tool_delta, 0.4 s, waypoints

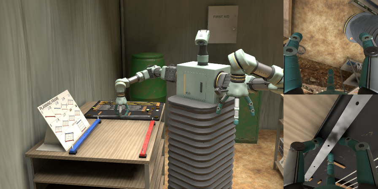R -168 722 2120, 0 100 0, 6 0 100, 45, tips 0 -31 147, 26 15 146, -27 15 147. L 394 415 1189, 0 100 0, -70 0 71, 142, tips 0 82 147, 71 -41 147, -71 -41 147. Base. Camera 743, 0 26 97, 100 2 0

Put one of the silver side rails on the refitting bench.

R500500501500500500489t500506500i495497500m504497500 L500500500 B500500500
